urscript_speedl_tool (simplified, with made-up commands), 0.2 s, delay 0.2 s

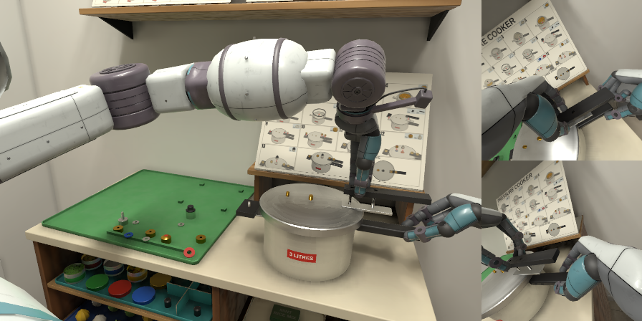R 358 345 590, -78 57 27, 33 0 94, 11, tips 22 37 153, 23 81 154, 9 55 78. L 253 261 627, 2 100 -7, -33 -6 -94, 24, tips 21 -35 153, 33 -79 154, 9 -79 154. Base. Camera 455, 0 32 95, 100 -1 0

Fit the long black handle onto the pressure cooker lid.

right: speedl(in_tool([0.000, 0.000, 0.000, 0.00, 0.00, 0.00]), a=5)
right: rq_move(255)
right: set_thumb([0.000, 0.000, 0.000])
right: set_index([0.000, 0.000, 0.000])
right: set_middle([0.000, 0.000, 0.000])
left: speedl(in_tool([-0.003, -0.002, 0.025, 0.00, 0.00, 0.00]), a=5)
left: rq_move(236)
left: set_thumb([0.000, 0.000, 0.000])
left: set_index([0.000, 0.000, 0.000])
left: set_middle([0.000, 0.000, 0.000])
set_base([0.000, 0.000, 0.00])
